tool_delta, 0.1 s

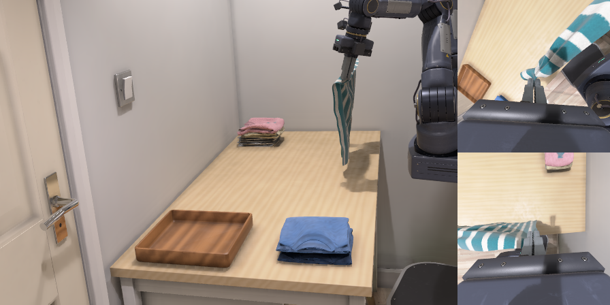R 430 238 1972, -24 97 8, 28 -1 96, 2. L 346 280 1681, -25 97 8, 94 22 28, 3. Base. Camera 634, -2 28 96, 100 8 0

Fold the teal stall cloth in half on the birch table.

R500500500 L500500500500500500499 B500500500
